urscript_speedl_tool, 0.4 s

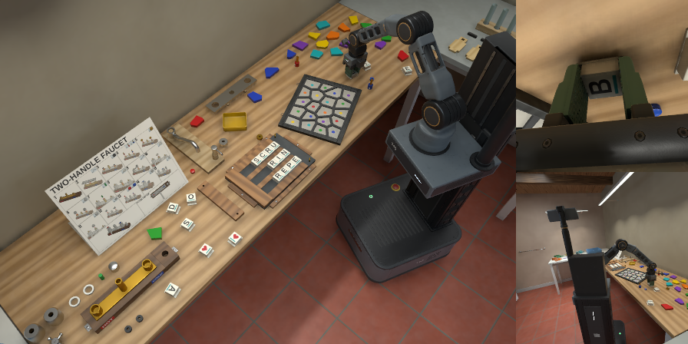R 417 1396 1537, -1 100 0, 83 0 55, 34. Base. Camera 1419, -1 82 57, 100 1 0

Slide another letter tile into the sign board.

speedl(in_tool([0.000, 0.000, -0.020, 0.00, 0.00, 0.00]), a=5)
rq_move(195)
set_base([0.000, 0.000, 0.000])
